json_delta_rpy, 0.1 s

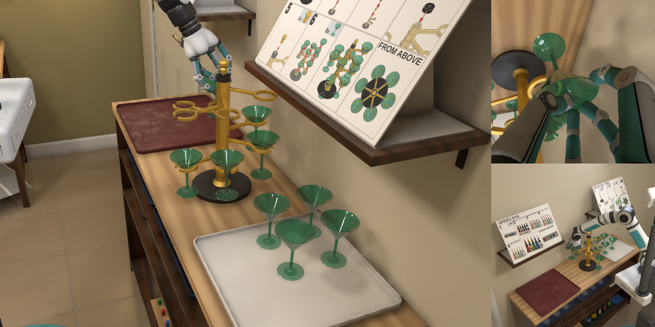R 658 244 1132, 49 -15 -86, 72 -49 49, 13, tips 0 -6 146, 44 -14 147, 11 15 147, -11 15 147, -46 -14 147. Base. Camera 417 -1045 1587, 21 85 -49, 97 -23 4

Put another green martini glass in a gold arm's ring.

{"arm": {"position": {"x": 1.8, "y": -2.9, "z": -0.1}, "rotation": {"roll": -2.2, "pitch": 1.1, "yaw": 0.0}}}
